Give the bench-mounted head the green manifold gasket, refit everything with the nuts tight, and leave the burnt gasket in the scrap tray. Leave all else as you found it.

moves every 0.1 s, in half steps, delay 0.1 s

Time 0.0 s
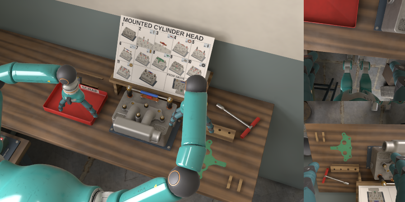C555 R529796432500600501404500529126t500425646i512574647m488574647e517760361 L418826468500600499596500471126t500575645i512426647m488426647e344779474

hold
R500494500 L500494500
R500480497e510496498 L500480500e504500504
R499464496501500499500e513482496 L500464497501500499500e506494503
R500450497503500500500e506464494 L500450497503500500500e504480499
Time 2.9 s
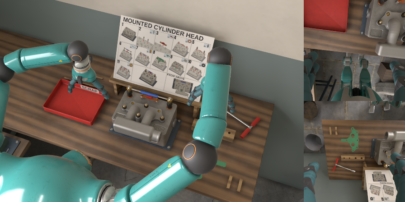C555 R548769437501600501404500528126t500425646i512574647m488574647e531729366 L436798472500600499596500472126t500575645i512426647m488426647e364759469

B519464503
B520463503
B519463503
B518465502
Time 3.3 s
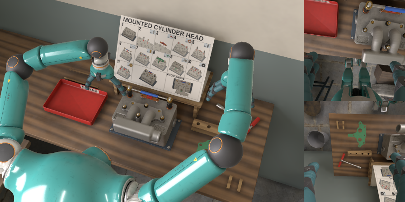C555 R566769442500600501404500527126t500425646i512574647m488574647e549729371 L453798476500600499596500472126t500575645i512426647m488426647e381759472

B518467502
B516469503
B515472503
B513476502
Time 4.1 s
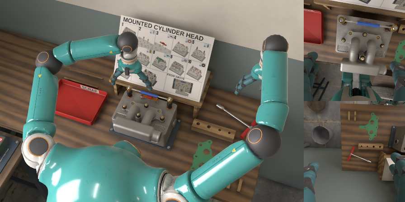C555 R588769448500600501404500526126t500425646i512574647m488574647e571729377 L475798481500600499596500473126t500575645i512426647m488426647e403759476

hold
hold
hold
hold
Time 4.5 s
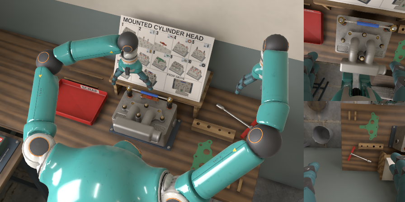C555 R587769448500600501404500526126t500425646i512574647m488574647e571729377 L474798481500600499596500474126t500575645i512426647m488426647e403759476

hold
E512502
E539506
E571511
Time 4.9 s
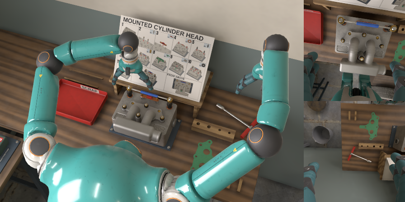C555 R587769448500600501404500526126t500425646i512574647m488574647e572729377 L475798481500600499596500474126t500575645i512426647m488426647e403759476

E593515
E595515
E575512
hold
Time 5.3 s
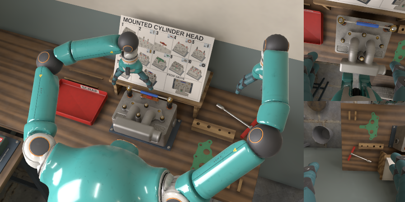C555 R587769448500600501404500526126t500425646i512574647m488574647e572729377 L475798481500600499596500474126t500575645i512426647m488426647e403759476

hold
hold
hold
hold
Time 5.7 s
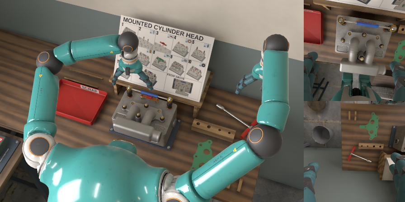C555 R587769448500600501404500526126t500425646i512574647m488574647e572729377 L475798481500600499596500474126t500575645i512426647m488426647e403759476

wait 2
R527500486504504501500t500507500i500493500m500493500
R551498473508506500500t500512500i500488500m500488500
R540500479506504500500t500511500i500489500m500489500
R514500492t500509499i500490499m500490499
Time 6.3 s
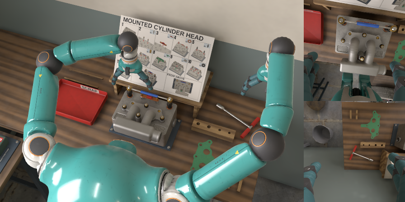C555 R594769445500600504404499529114t500434646i512565647m488565647e575731372 L475798481500600499596500474126t500575645i512426647m488426647e403759476

Rt500507500i500489500m500489500
Rt500506500i500489500m500489500
Rt500506500i500488500m500488500
Rt500506500i500489500m500489500
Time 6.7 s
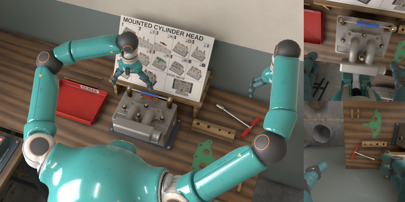C555 R594769445500600505404499529093t500442646i512552647m488552647e575732373 L475798481500600499596500474126t500575645i512426647m488426647e403759476

Rt500507500i500489500m500489500
Rt500508500i500488500m500488500
R501500498t500509500i500488500m500488500
R509502493502502501500t500509500i500488500m500488500
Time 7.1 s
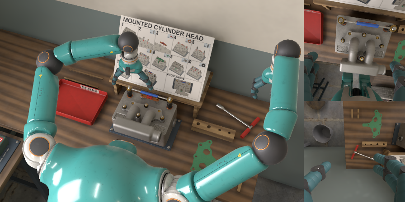C555 R595769445500600505404499529072t500450646i512539647m488539647e575732372 L475798481500600499596500474126t500575645i512426647m488426647e403759476

R519504486503506503500t500509500i500488500m500488500
R528506480503510503500t500509500i500488500m500488500e509508479
R534510474504510505500t500511500i500494500m500494500e512510478
R541514468506512507500t500512500i500494500m500494500e517514470
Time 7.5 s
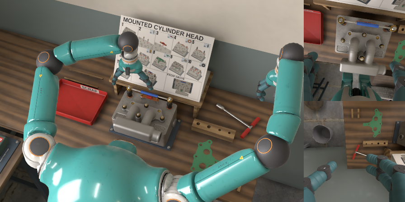C555 R599770441499600507406496534048t500461646i512526647m488526647e577733369 L475798481500600499596500474126t500575645i512426647m488426647e403759476

R547520462507514509500t500512500e519520465
R549528459508516512500t500507499i500498499m500498499e523526464
R551538459508516514500t500515495i500487496m500487496e525532464
R550548457508518514500t500505500i500499500m500499500e529538463
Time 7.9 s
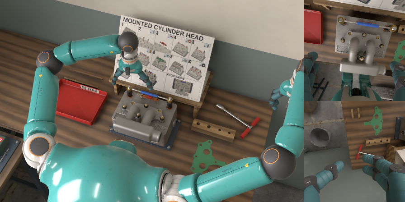C555 R609774433491599513411487543031t500473645i512522646m488522646e582739361 L475798481500600499596500474126t500575645i512426647m488426647e403759476

R547562460507518517500t500513496i500490497m500490497e530548465
R542574463506516521500t500498502i500505502m500505502e531556470
R535588469505514524500e529562477
R525596478505512526500e530568481
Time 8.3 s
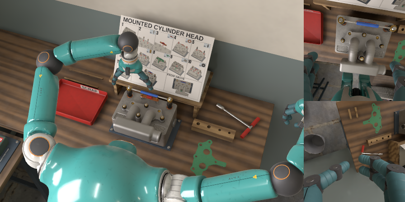C555 R619788425479596520420472553017t500482644i512516645m488516645e589751354 L475798481500600499596500474126t500575645i512426647m488426647e403759476

R510608491505508526500e528574490
R497616505503506526500e527576499
R484620517501500527500e525580514
R478616533503490520500e523578529
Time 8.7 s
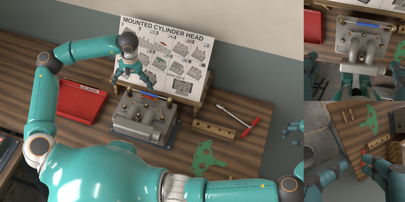C555 R621812424462589524431455556025t500478645i512521647m488521647e594767354 L475798481500600499596500474126t500575645i512426647m488426647e403759476

R484614538507480509500e515572537 Le500500500
R488602547510470497500e509560545
R484596554512464490500e507550556
R476588563511460487500e503542563
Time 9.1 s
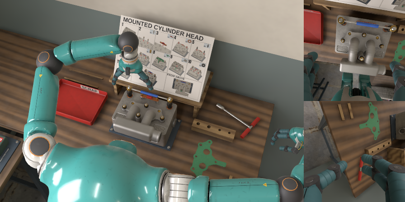C555 R617835432454586521424449541025t500478645i512521647m488521647e597781364 L475798481500600500596500474126t500575645i512426647m488426647e403759476

R469580567510456485500e498536567
R466570570510454485500e493528572
R464560572510452483500e490520575
R464548572507452481500e486512577
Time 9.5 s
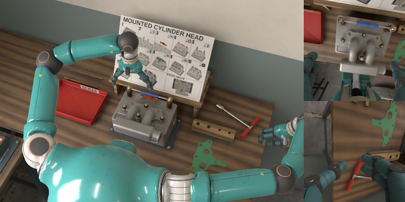C555 R611852447457590513411456510025t500478645i512521647m488521647e595788380 L475798481500600500596500474126t500575645i512426647m488426647e403759476

R464538572507450479500e482504576
R468524571508450477500e479494572
R471514568508452477500e477490567
R475508565506454478500e475486565
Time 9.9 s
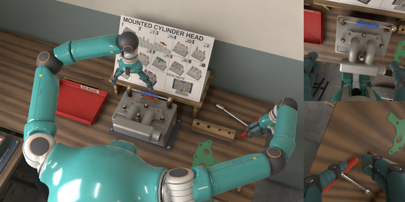C555 R603860464471596503409473469025t500478645i512521647m488521647e591788396 L475798481500600500596500474126t500575645i512426647m488426647e403759476

R479502560504458478500e475484559
R483492557504462478500e475480551
R487488549504464478500e475480544
R492486544505468480500e477480538
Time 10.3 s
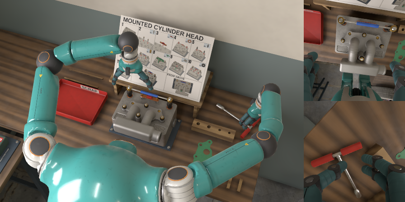C555 R600860475484599500417487445025t500478645i512521647m488521647e585784408 L475798481500600499596500474126t500575645i512426647m488426647e403759476

R494486537503472482500e480480533
R496486530502478485500e485484527
R495486526501482489500e485486521
R499490519500488492500
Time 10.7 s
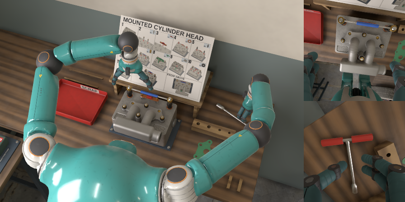C555 R599856482497600500429498430025t500478645i512521647m488521647e581780414 L475798481500600499596500474126t500575645i512426647m488426647e403759476

R499494511500494494500
hold
R500498500
hold
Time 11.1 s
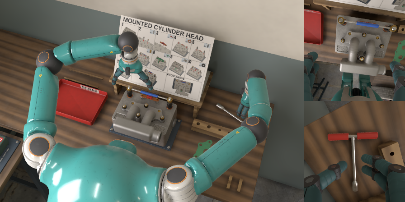C555 R599855484500600500432500427025t500478645i512521647m488521647e580780415 L475798481500600499596500474126t500575645i512426647m488426647e403759476

hold
R504522499503500503500
R508544498504502505500
R505558496
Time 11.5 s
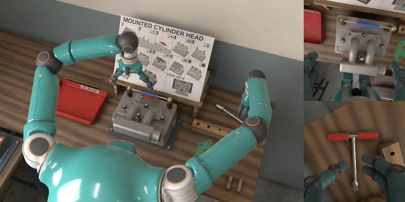C555 R600858484499600501431500427025t500478645i512521647m488521647e580783415 L475798481500600499596500474126t500575645i512426647m488426647e403759476

R502558499
R498554501
R498552501
R500546500
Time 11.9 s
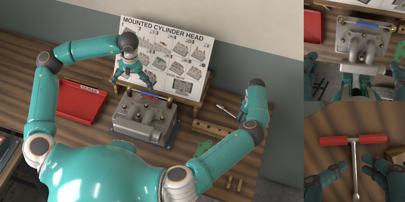C555 R600870484498600501431500428025t500478645i512521647m488521647e578790417 L475798481500600499596500474126t500575645i512426647m488426647e403759476

R500534500
R500518500e495504505
hold
hold
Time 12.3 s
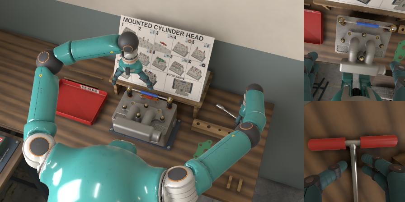C555 R600876484498600501431500428025t500478645i512521647m488521647e577792418 L475798481500600499596500474126t500575645i512426647m488426647e403759476

R500502500
Rt500504500i500496500m500495500 Lt500496500i500504500m500504500
Ri500495500 Lt500488500i500512500m500512500
Rt500505500m500494500 Lt500488500i500512500m500512500
Rt500505500i500495500m500494500 Lt500490500i500511500m500511500
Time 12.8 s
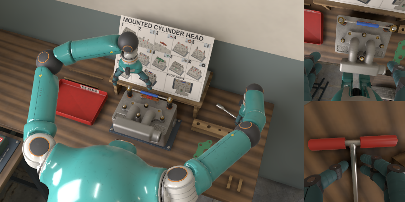C555 R600876484499600501431500428017t500482645i512517647m488516647e577792418 L475798481500600499596500474109t500564646i512438647m488438647e403759476

Ri500495500m500494500 Lt500493500i500511500m500511500
Rt500505500i500495500m500494500 Lt500494500i500511500m500511500
Rt500505500i500495500m500494500 Lt500494500i500511500m500511500
Ri500495500m500497500 Lt500494500i500511500m500511500
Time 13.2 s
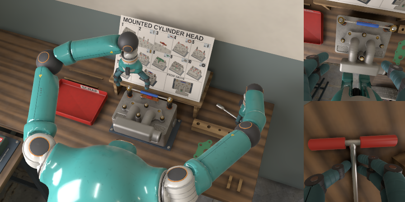C555 R600876484499600501431500428009t500486645i512512647m488511647e577792418 L475798481500600499596500474092t500557646i512448647m488448647e403759476

Rt500499500i500495500m500499499 Lt500493500i500511500m500511500
Rt500501500i500499500m500497499 Lt500492500i500511500m500511500
Rt500507497i500495498m500493497 Lt500491500i500512500m500512500
Rt500514494i500491496m500489496 Lt500491500i500512500m500512500
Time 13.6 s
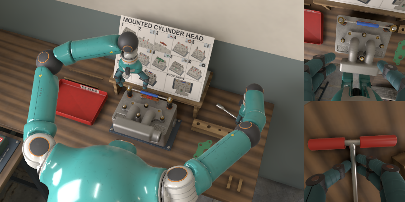C555 R600876484498600501431500428007t500486646i512511647m488510647e577792418 L475798481500600499596500474071t500549646i512461647m488461647e403759476

Rt500518492i500488494m500486494 Lt500491500i500512500m500512500
Rt500516492 Lt500492500i500505500m500505500
Lt500489500i500506500m500506500
Rt500515493 Lt500488500
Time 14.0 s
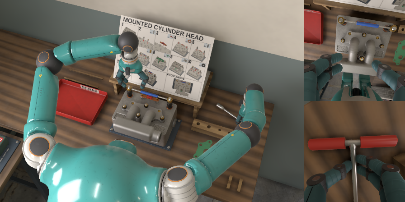C555 R600876484498600502431500428005t500488645i512510646m488510647e577792418 L475798481500600499596500474051t500538646i512471647m488470647e403759476

Lt500495499i500502499m500502499
Lt500496499i500505499m500505499
R500498500 Lt500496500i500501500m500501500
R500476500 Lt500493499i500504499m500504499
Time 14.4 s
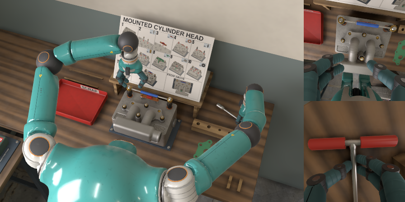C555 R600876484498600501431500428005t500488645i512510646m488510647e577792418 L475798481500600499596500474039t500531645i512475646m488475646e403759476

R500452500 Lt500488497i500508498m500508498
R499434496 Lt500499500i500499500m500499500
R492430488
R483430467
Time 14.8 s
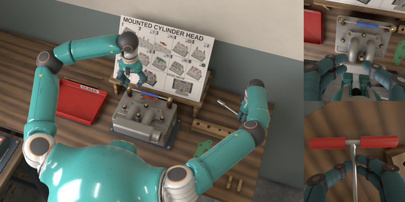C555 R599864483498600501431500428005t500488645i512510646m488510647e581784413 L475798481500600499596500474032t500525645i512477646m488477646e403759476

R473428454500502500500e537434440
R473428454504514505500e533440439
R476428467505528511500e524454444
R487432483506542515500e516466454
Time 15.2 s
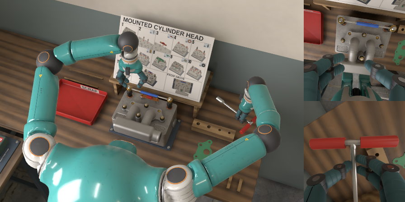C555 R594849474495600504424499435005t500488645i512510646m488510647e588772401 L475798481500600499596500474036t500527645i512474646m488474646e403759476

R492432494507550519500e513472463
R493434498508554521500e510476462
R493434498508554521500e508476462 L500498500500502500500
R489434499506552523500e505476467 L501492498500516500500e500480494
